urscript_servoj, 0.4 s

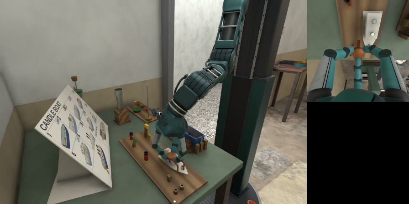R joints -21 21 70 -33 -66 -123, 532 112 100, 0 0 -100, -87 49 0, 29, tips 0 -21 153, 20 12 153, -20 12 152. Torso joints 836. Base. Camera 811 435 460, -52 -77 -38, -82 57 -3
servoj([-0.3604, 0.3608, 1.2187, -0.5745, -1.1504, -2.1405])
rq_move(206)
set_thumb([0.000, -0.021, 0.153])
set_index([0.020, 0.012, 0.153])
set_middle([-0.020, 0.012, 0.152])
set_torso([0.836])
set_base([0.000, 0.000, 0.0000])

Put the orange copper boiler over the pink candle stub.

servoj([-0.2754, 0.1014, 1.6635, -0.5072, -1.2776, -2.3071])
rq_move(231)
set_thumb([0.000, -0.012, 0.149])
set_index([0.009, 0.005, 0.148])
set_middle([-0.011, 0.007, 0.148])
set_base([0.000, 0.000, -0.0001])
